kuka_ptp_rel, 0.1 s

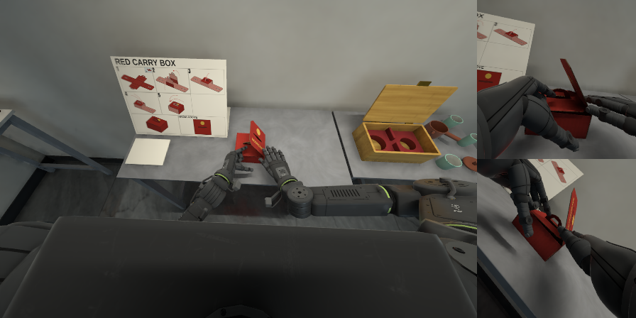R joints 45 53 -104 132 152 70 -84, 373 -108 807, 36 10 -93, 89 25 38, 26, tips 47 87 63, 23 122 80, 4 129 86, -15 121 82, -33 103 71. L joints -16 13 -34 118 -25 -22 81, 404 -21 842, 41 -75 -52, -91 -28 -32, 54, tips 13 6 104, 13 -83 106, 5 -36 62, -9 -34 55, -18 -33 50. Torso joints 726. Base. Camera 116 2 1377, 47 2 -88, 4 -100 0

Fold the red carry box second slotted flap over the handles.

R: PTP_REL {A1 0.02, A2 -0.01, A3 0.01, A4 -0.05, A5 0.04, A6 -0.05, A7 0.01}
R: GRIP(25.1)
L: PTP_REL {A1 0.04, A2 -0.02, A3 0.01, A4 -0.05, A5 0.06, A6 0.00, A7 -0.04}
L: GRIP(53.9)
